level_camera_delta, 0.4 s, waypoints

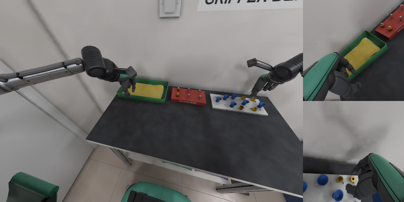R 506 377 388, 0 100 -2, 66 1 75, 15, tips 15 26 124, 15 68 126, 7 43 74, -10 40 66, -21 39 59. L -112 316 358, 0 100 0, -36 0 -93, 12, tips 15 -27 124, 15 -66 126, 6 -43 74, -10 -40 66, -21 -39 60. Base. Head 14 35. Camera 445, -4 73 68, 100 5 0

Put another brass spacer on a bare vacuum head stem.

R531514497500500500501t500500500i500500500m500500500r500500500l500500500 L500500500500500500501t500500500i500500499m500500500r500500499l500500500 B500500500
